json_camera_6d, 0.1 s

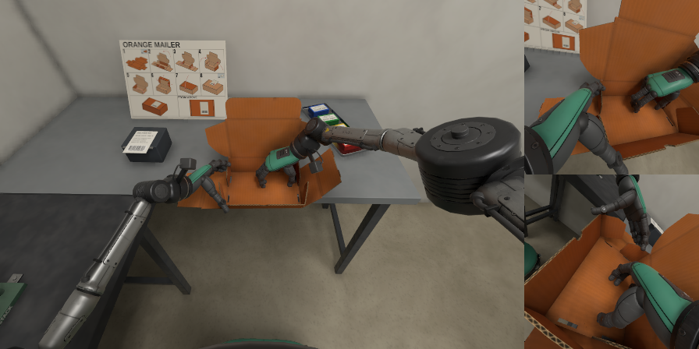R 44 28 722, 0 66 75, -100 -3 3, 66, tips 15 5 124, 24 87 124, 6 84 124, -10 41 64, -21 39 59. L -92 37 657, 74 42 52, 9 71 -70, 96, tips 7 30 112, 23 -130 107, 2 -131 108, -12 -131 104, -31 -125 83. Base. Head 2 46. Camera 1415, 0 -68 -73
{"right": {"position": [0.044, 0.028, 0.722], "rotation": [-0.040, 0.751, -0.659, -0.999, -0.029, 0.028], "gripper": 0.066, "thumb": [0.015, 0.005, 0.124], "index": [0.024, 0.087, 0.124], "middle": [0.006, 0.084, 0.124], "ring": [-0.010, 0.041, 0.064], "little": [-0.021, 0.039, 0.059]}, "left": {"position": [-0.092, 0.037, 0.657], "rotation": [0.667, -0.566, -0.484, 0.092, 0.708, -0.701], "gripper": 0.096, "thumb": [0.007, 0.030, 0.112], "index": [0.023, -0.130, 0.107], "middle": [0.002, -0.131, 0.108], "ring": [-0.012, -0.131, 0.104], "little": [-0.031, -0.125, 0.083]}, "base": [0.000, 0.000, 0.000], "head": [0.029, 0.799]}

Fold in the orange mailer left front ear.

{"right": {"position": [0.047, 0.041, 0.736], "rotation": [-0.035, 0.748, -0.663, -0.999, -0.018, 0.033], "gripper": 0.064, "thumb": [0.015, 0.008, 0.124], "index": [0.023, 0.087, 0.125], "middle": [0.006, 0.086, 0.125], "ring": [-0.010, 0.040, 0.064], "little": [-0.021, 0.039, 0.059]}, "left": {"position": [-0.092, 0.041, 0.666], "rotation": [0.668, -0.576, -0.471, 0.090, 0.691, -0.717], "gripper": 0.096, "thumb": [-0.005, 0.002, 0.122], "index": [0.016, -0.128, 0.108], "middle": [0.005, -0.128, 0.110], "ring": [-0.012, -0.131, 0.104], "little": [-0.031, -0.125, 0.083]}, "base": [0.000, 0.000, 0.000], "head": [0.030, 0.800]}
